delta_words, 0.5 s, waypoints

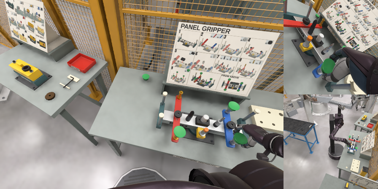R 407 551 165, 0 100 0, -11 0 99, 37, tips 13 12 104, 20 61 105, 5 61 105, -9 36 47, -19 35 43. Base. Head -8 55. Camera 690, 0 82 57, 100 0 0

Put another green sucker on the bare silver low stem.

R right 0 cw 1 open 21t500491500i501512500m500512500r501499501l501499502 B500500500 E501500
